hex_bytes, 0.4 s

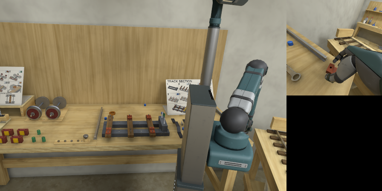R 709 759 1244, -17 88 44, 93 0 36, 29, tips 15 17 124, 16 77 125, 6 43 74. Base. Camera 781, 1 37 93, 100 -4 0

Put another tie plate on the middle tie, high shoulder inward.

7E880482D800800800BF87FC83B8008007CB800800800800800800800
